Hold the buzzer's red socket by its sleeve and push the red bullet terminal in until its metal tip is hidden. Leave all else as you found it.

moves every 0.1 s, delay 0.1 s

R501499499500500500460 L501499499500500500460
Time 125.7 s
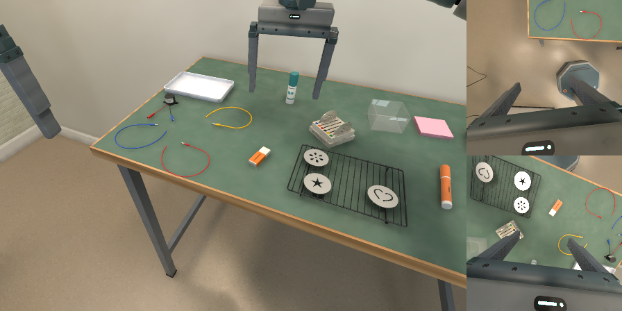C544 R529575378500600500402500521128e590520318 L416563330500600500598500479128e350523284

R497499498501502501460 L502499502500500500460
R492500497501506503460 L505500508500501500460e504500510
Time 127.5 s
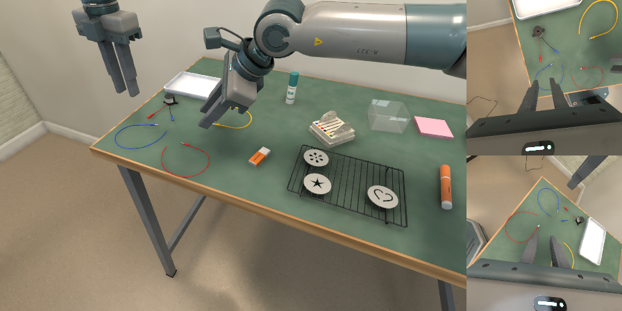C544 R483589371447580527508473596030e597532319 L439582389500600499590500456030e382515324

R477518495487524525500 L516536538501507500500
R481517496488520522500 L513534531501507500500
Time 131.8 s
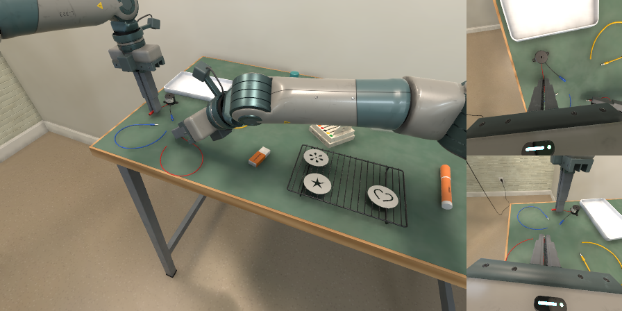C544 R466601375438563547564505577004e592554323 L447604404514599495591485461004e392529336

R485496513499523505500 L504496498496485487500
R485497513499523505500 L504496499496485487500e488508494
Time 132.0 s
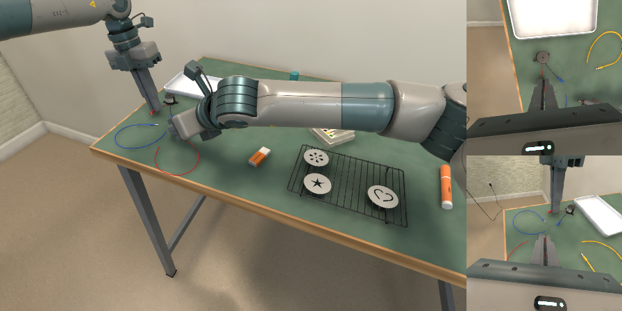C544 R464600377444562554573508568004e587557325 L447604404521598494592478469004e390531335

R485498512499523505500 L504497499497485486500
R485498512498523505500 L504497498498485486500
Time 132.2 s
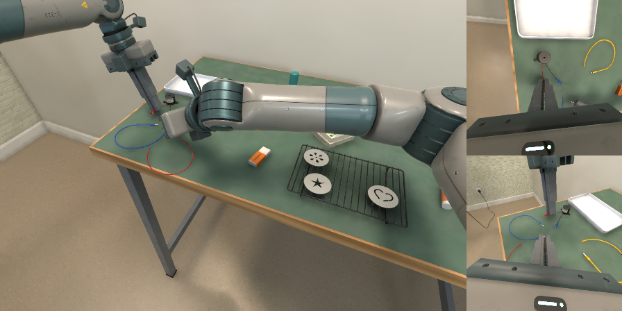C544 R461600379449561560581510558004e581559326 L448603404529596494593471477004e388532334

R485499512498523504500e457509504 L504498498498485486500
R485500512498523504500e454506503 L505498498499486486500
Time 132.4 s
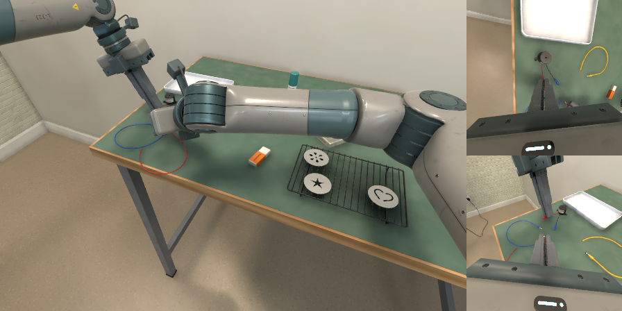C544 R459600381455561565587513547004e575561327 L448603404536593496592463485004e385533332

R485499514498523504500e453505501 L504498499499486486500
R486499515498522504500e453504500 L504498498499486487500
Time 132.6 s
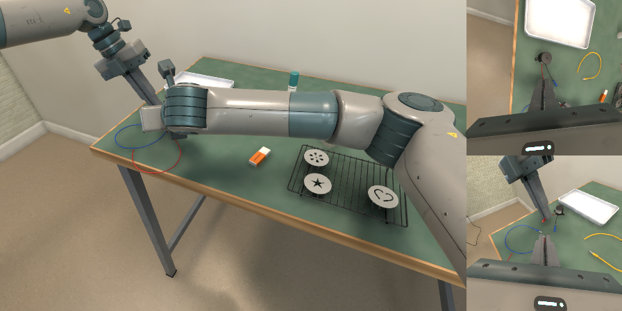C544 R456600383463561570592516536004e568562327 L449603404543590498590457493004e381535330

R487499514499519504500 L503497498499487488500
R490500512499516503500 L503498498500489490500
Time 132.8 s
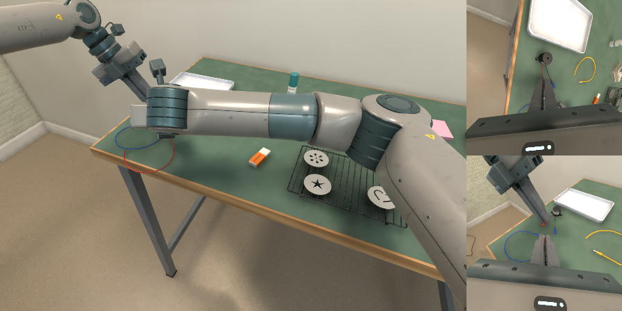C544 R454601386470561573595518524004e561563327 L450603404550587501587450500004e378537328

R493499510500512502500 L502498499500492493500
R495499507500508501500 L502498499500495495500
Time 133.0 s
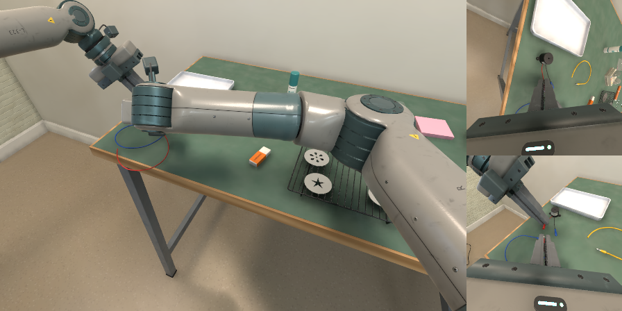C544 R452600388475561575597520516004e555563327 L450603404554584504584445505004e375539325

R498499503500505501500
L501499499
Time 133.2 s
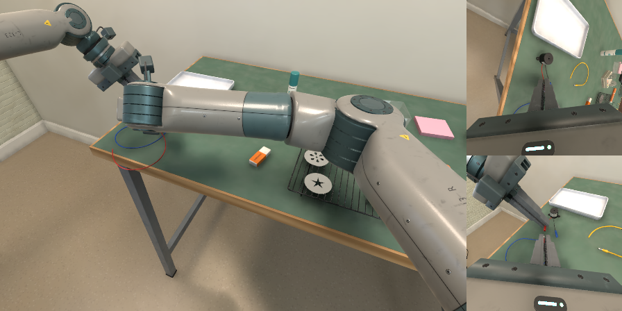C544 R452600390478561576597520511004e551563327 L450603404557582506582443508004e373540324

hold
hold
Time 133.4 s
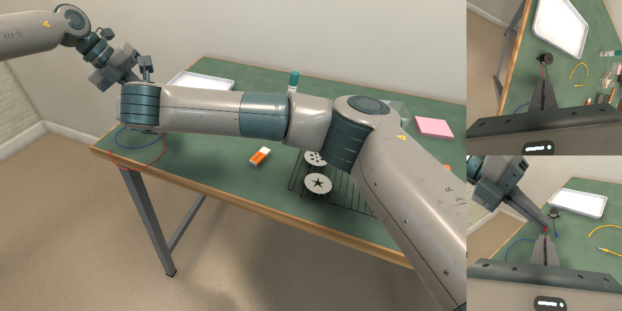C544 R452600390479561576597521510004e550564327 L450603404557582506582443508004e373540324

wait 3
R499499503
R499499507499500500500
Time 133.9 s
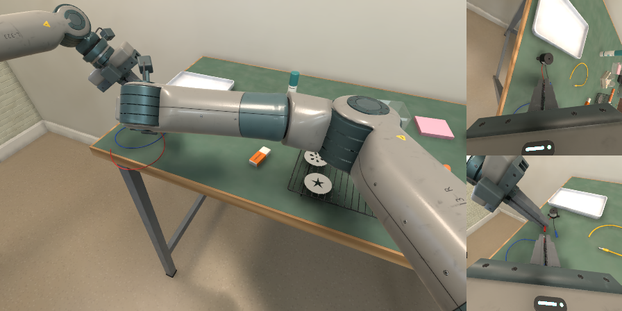C544 R451600390479561576597521510004e550564327 L450603404557582506582443508004e373540324

R498499509
R499499508
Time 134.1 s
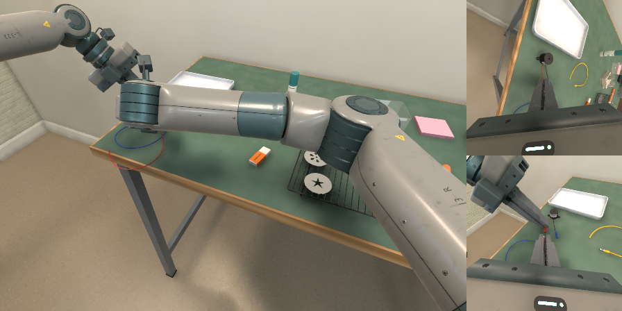C544 R451600391479562576597521509004e549564327 L450603404557582506582443508004e373540324

R500499506
R500499506
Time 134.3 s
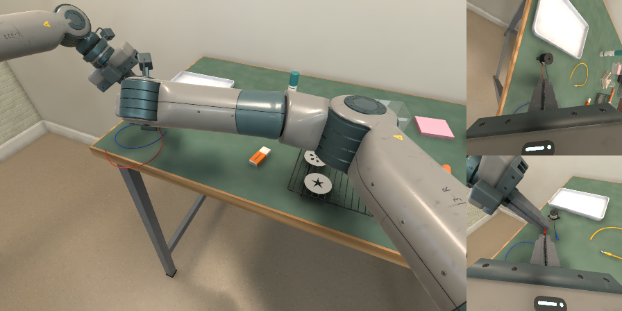C544 R451601393479562576597521509004e548563326 L450603404557582506582443508004e373540324

R501499505 L501498498
R500498505 L501498497
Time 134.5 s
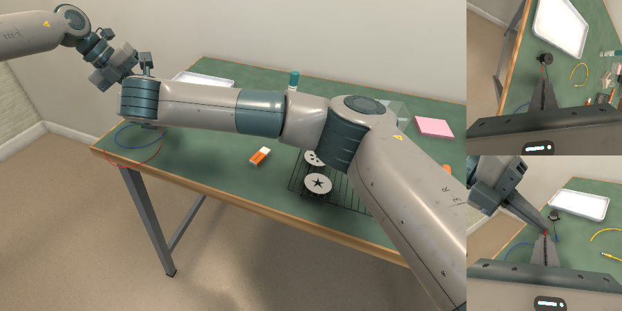C544 R451601394479562576597521509004e548563327 L450603404557582506582443508004e373540324

R500498506
R500498507 L501499496
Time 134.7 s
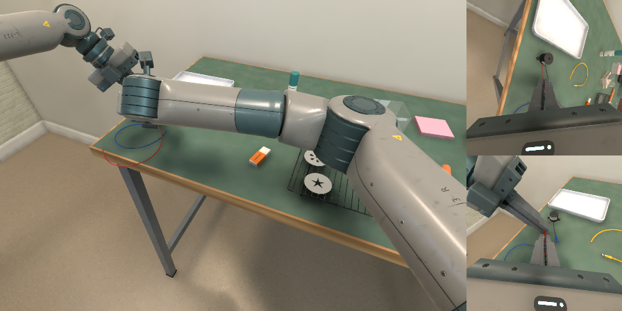C544 R451601395479562576597521509004e548563326 L450603404557582506582443508004e373540324

R500498508 L502499495
R500498509 L502499494
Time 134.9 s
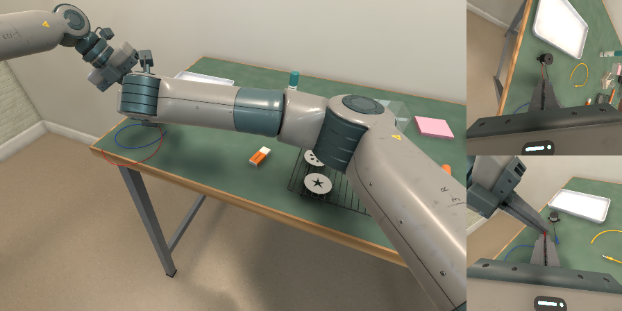C544 R450601395480563575597521509004e547563326 L450602404557582507582443508004e373540324

R500498508 L502499493
R500498509 L503499492
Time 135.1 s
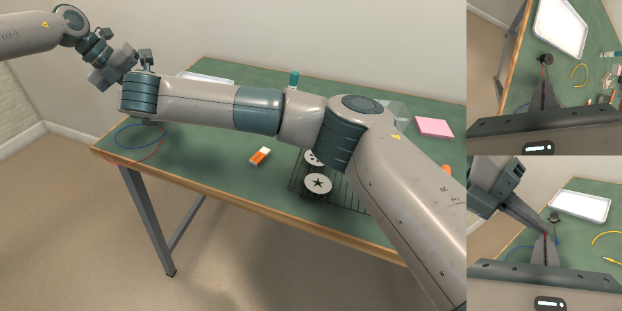C544 R450601396479563575597521509004e547563326 L450602404557582508582443508004e372540323

L503500491
R501499508
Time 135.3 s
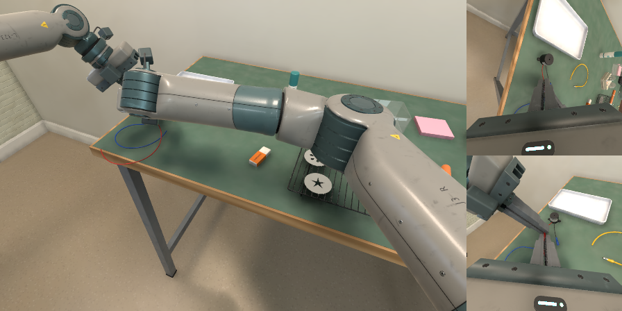C544 R450601396479564574597521509004e547563326 L450602404557582509582443508004e372540323

L504500490
hold
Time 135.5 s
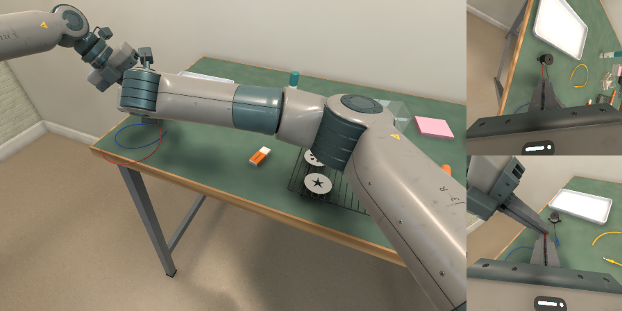C544 R450601397479564574597521509004e547563326 L450602404557582509582443508004e372540323

hold
hold
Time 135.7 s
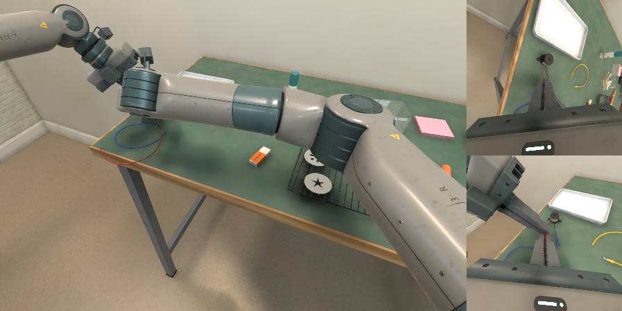C544 R450601397479564574597521509004e547563326 L450602404556582509582443508004e372540323

R502498508503501504500 L504500490498502491500
R502498508502501507500 L504500490498502483500
R502498508502501510500 L504500490499502477500
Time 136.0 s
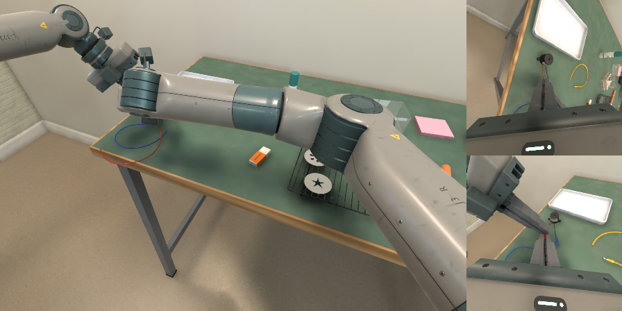C544 R450601397478563574597522509004e548564326 L450602404559580509580440507004e370542322

R502498507502501511500 L503500492500502475500
R502498507502501511500 L504499492501502474500
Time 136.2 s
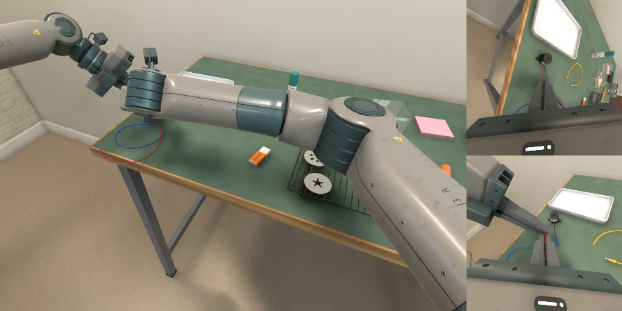C544 R450601397475563574596527509004e550566327 L450602404569571509571430507004e367547319

R502498506502501510500 L504499492501502475500
R502498507502501508500 L503499492500502481500
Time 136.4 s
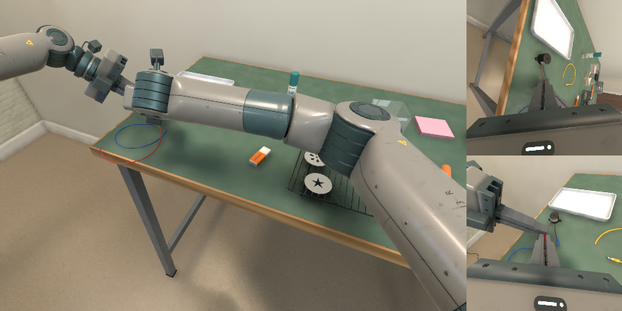C544 R450601397472562574595531509004e551567327 L450602404577564510563423506004e366550318

R501498507502501504500 L503499492499502490500
R501498506503501499500 L504500492498502503500
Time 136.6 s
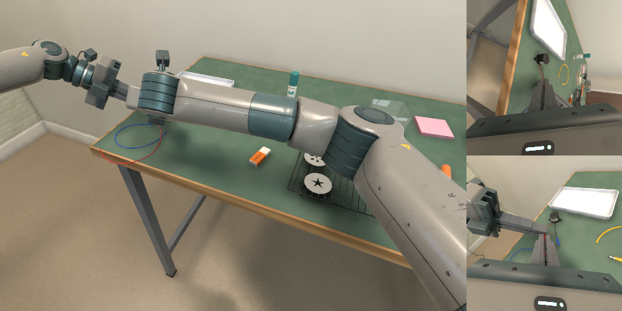C544 R450601397469561573593536509004e553568326 L450602404584553511553415505004e364555317

R502498506503501495500 L504500491497502514500
R502498506503501492500 L504500491496502522500
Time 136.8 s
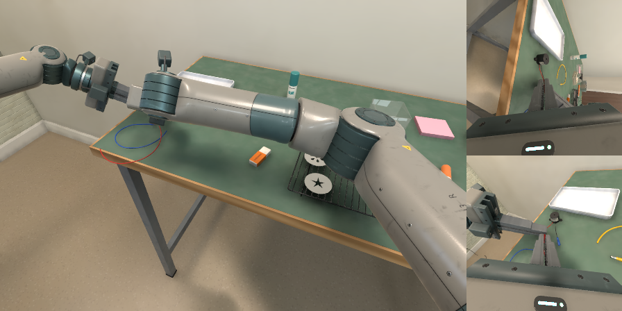C544 R450601397469561573593536509004e553569326 L450602404585552511552415505004e364555316

R501498506503501491500 L504500491495502525500
R501498506503501490500 L503500491495502526500
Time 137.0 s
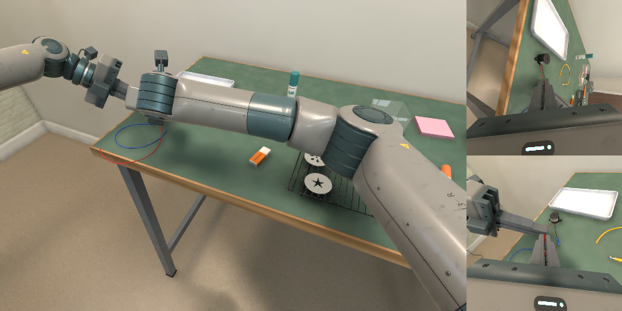C544 R450601397471561574594533509004e552567327 L450602404579561511561421506004e365552317

R501498507503501490500 L503500492495502524500
L503500492496502518500
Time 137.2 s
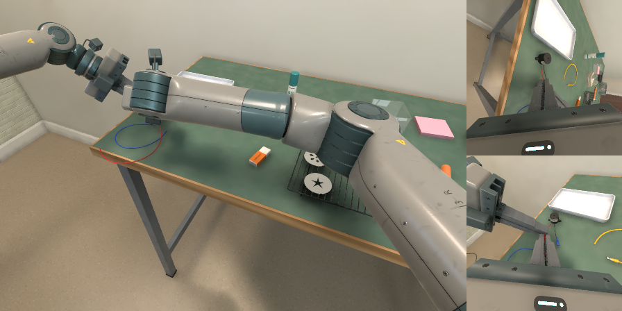C544 R450601397475562574596527509004e549565326 L450602404569572510571430507004e367547320

hold
R501499506
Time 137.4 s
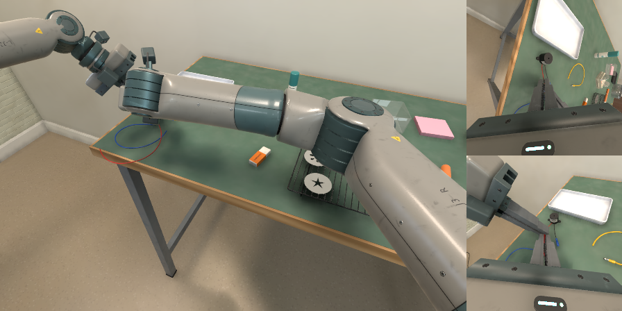C544 R450600397479563575597522509004e547564326 L450602404560580509579440507004e370543322

hold
hold
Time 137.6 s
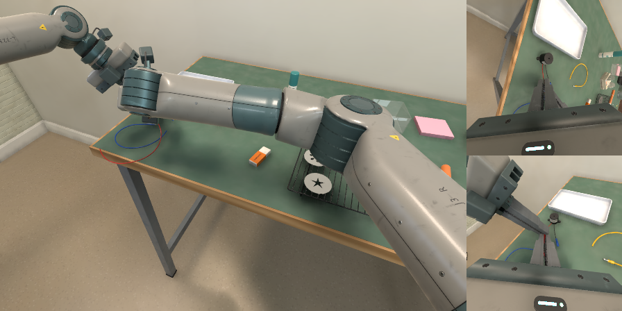C544 R450600397479564574597521509004e546563326 L450602404557582509581442508004e371542322

R502499504 L503499493
R502499502 L503499495
R502499500 L503499497
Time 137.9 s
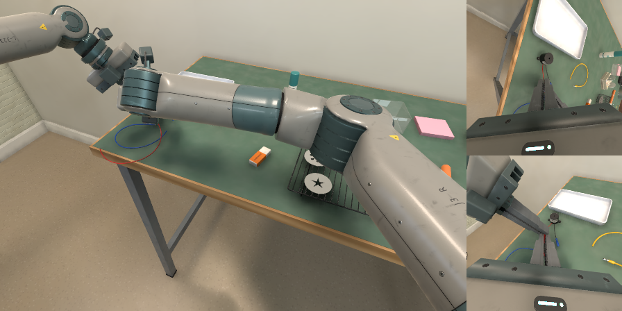C544 R450600397479564574597521509004e547563326 L450602404557582509581443508004e371542322

R502499499 L502500499
R501499498 L501499500
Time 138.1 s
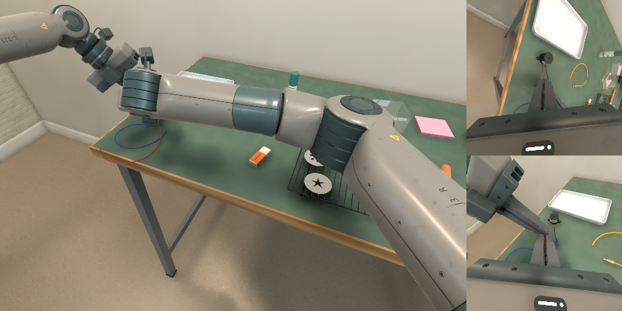C544 R450600397479563575597521509004e547563326 L450602404557582508582443508004e372542323

R501499497 L501499501
hold
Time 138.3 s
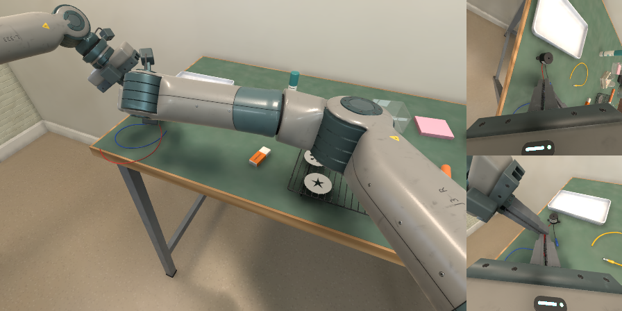C544 R450600397480562576597521509004e547564326 L450603404557582506581442508004e372542324

hold
hold
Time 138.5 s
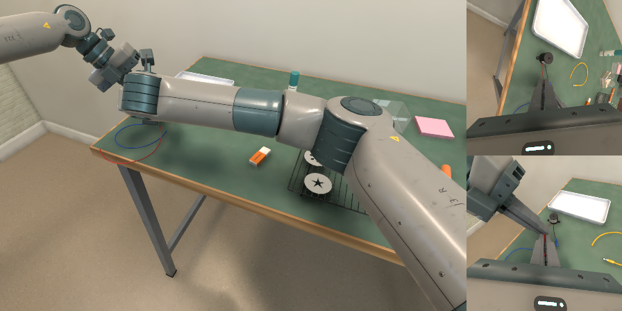C544 R450601397480562576597521509004e547564326 L450603404557582506581443508004e373542324

R500499498 L500498500
R500499499500499500520 L500498499
hold
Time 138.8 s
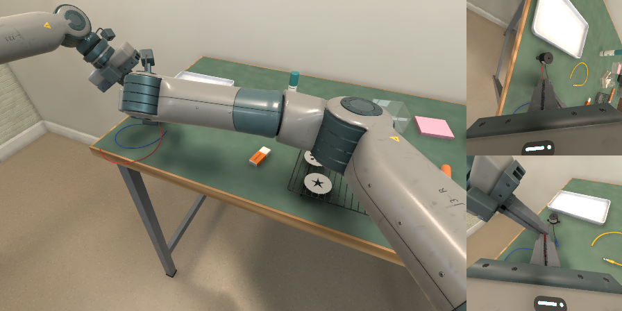C544 R450601397480562576597521509004e547564326 L450603404557582505581443508004e373542324

hold
hold
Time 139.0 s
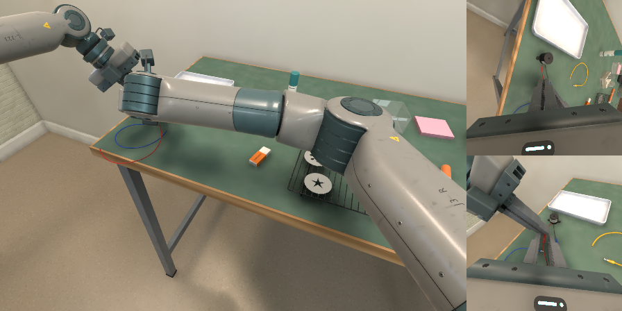C544 R450601397479562576597521509024e547564326 L450603404557582506581443508004e373542324

R501497498 L501499498500500501500
R503493493e500493501 L500499498500501503500
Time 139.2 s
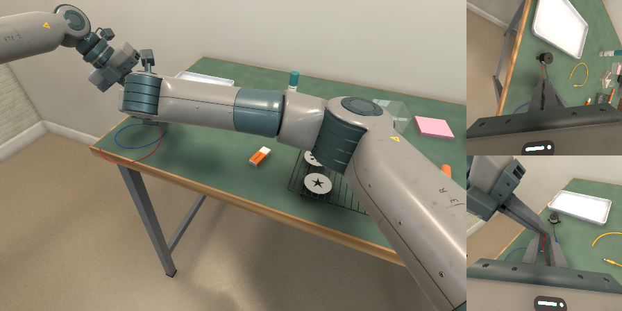C544 R450601397479562576597521510024e547564326 L450603404557582506581443508004e372542324

R504487486e504491501 L500500498500502506500
R507477476 L500500497500504511500
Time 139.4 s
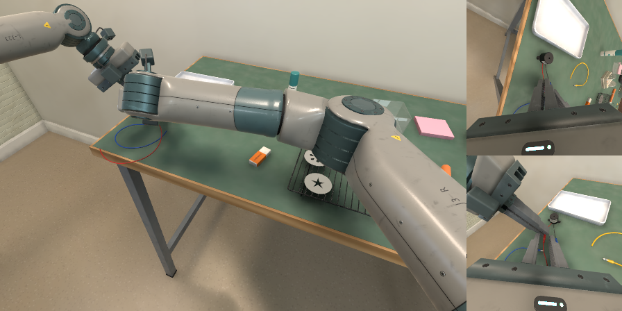C544 R451600396479562576597521510024e547564326 L450603404556583506582444507004e373542324

R508468467 L500501497500505517500
R509462462 L499502497500507521500
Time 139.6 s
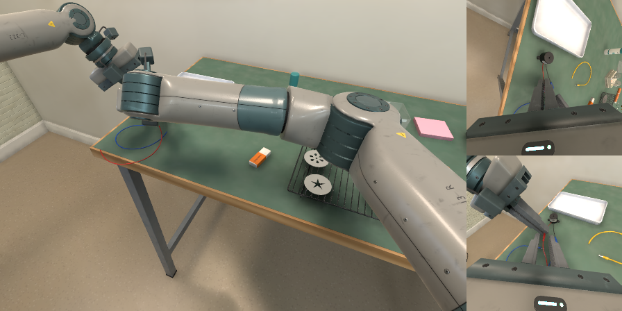C544 R452597393479562576597521510024e549562327 L450604403551586505586449506004e374541325

R508461463 L498503498500507524500
R507468470 L497502498500508525500
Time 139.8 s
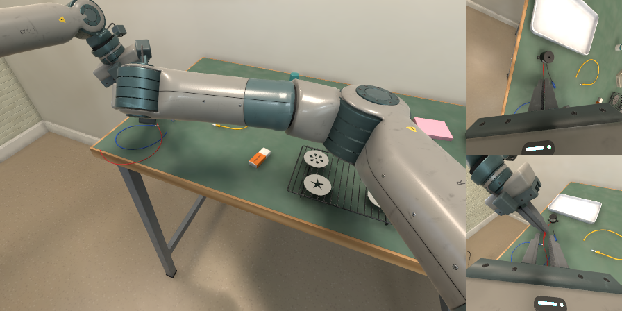C544 R453591387479562576597521510024e551559327 L450605403541591503591459502004e377538327

R505476478 L497503498500508525500
R503487487 L497504498500508524500
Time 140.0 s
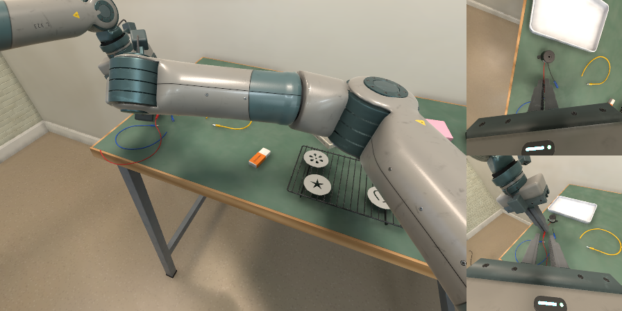C544 R454586381479562576597522510024e552555327 L449606403525597501597475497004e385533332

R502493493 L497505498501507523500
L498505498501506519500
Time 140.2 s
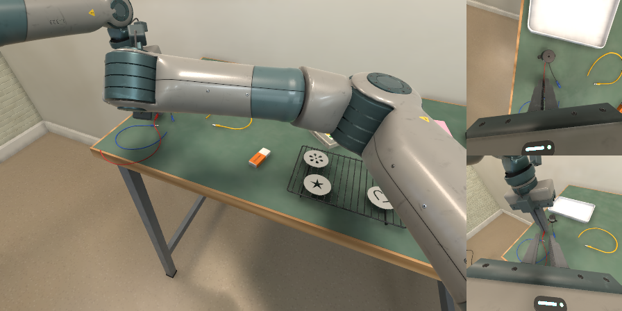C544 R454584380479562576597521510024e552555327 L449606403516599500599485494004e387532333

L499505499501505514500
L499503499500503508500
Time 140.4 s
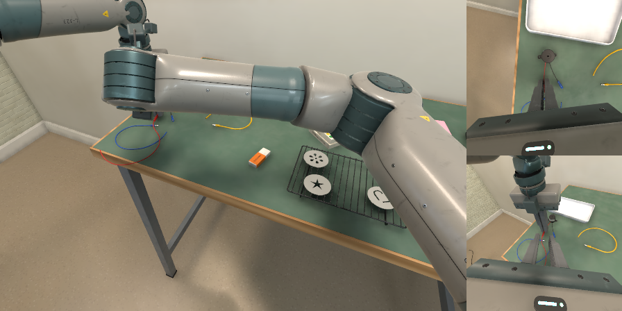C544 R454584380479562576597521510024e552554327 L448608403503600500599497490004e393529336

hold
hold
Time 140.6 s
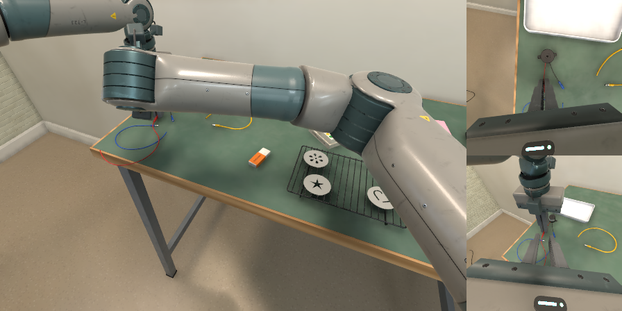C544 R454584380479562576597521510024e552554327 L448608403501600500599500489004e394529337

hold
L501499498500500500518
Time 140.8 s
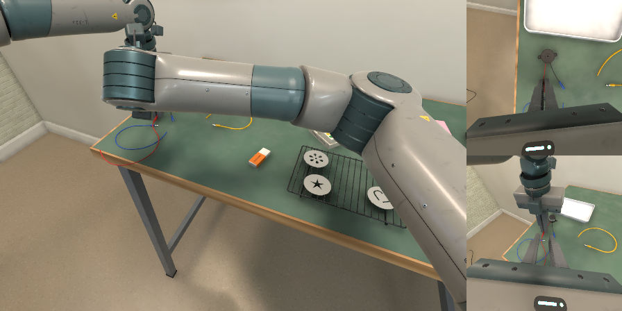C544 R454584380479562576597521510024e552554327 L448608403500600500599500489004e395529337

hold
hold
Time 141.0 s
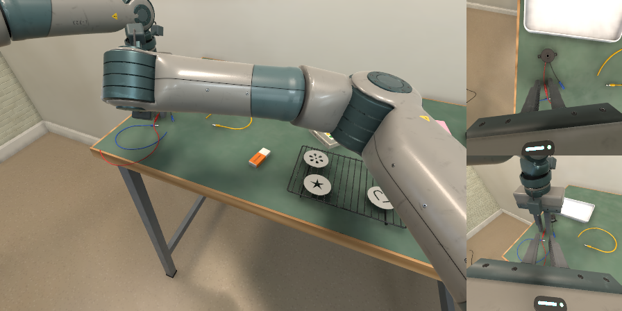C544 R454584380479562576597521510024e552554327 L448608403500600500599500489022e395529337

hold
L501497499
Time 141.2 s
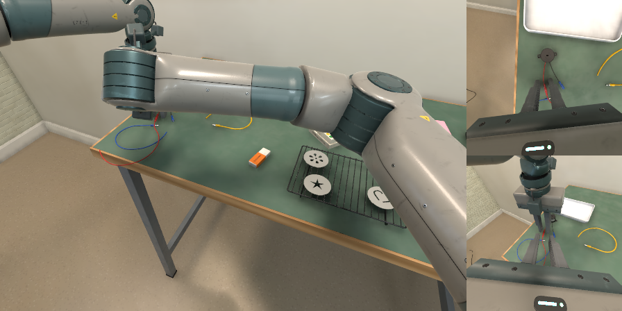C544 R454584380479562576597521510024e552554327 L448608403500600500599500489022e395529337

L501492499
L501483499
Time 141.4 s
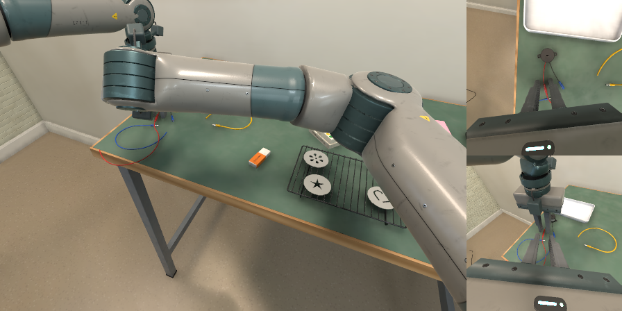C544 R454584380479562576597521510024e552554327 L448608403500600500599500489022e395529337

L501469499
L501457499
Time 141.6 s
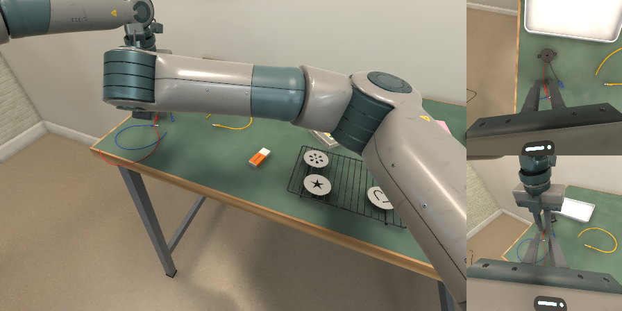C544 R454584380479562576597521510024e552554327 L448604403500600500599500489022e395527336

L501451499e507480496
L500452498e508479496
